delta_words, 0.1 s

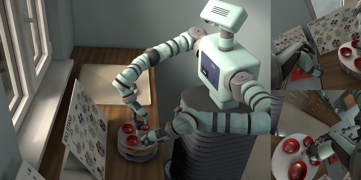R 62 898 1004, 0 100 0, 75 0 -67, 33, tips 12 16 105, 18 61 105, 3 62 105. L 102 838 824, -11 94 33, 96 2 27, 26, tips 13 -13 91, 13 -66 92, 6 -37 63. Base. Camera 1070, 3 58 81, 100 -5 0

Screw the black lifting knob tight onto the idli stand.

R left 1 away 1 tipaway 0 close 16t501506499i500496500m500499500 L away 1 tipaway 0 close 1t500500500i500500500m500500500 B500500500
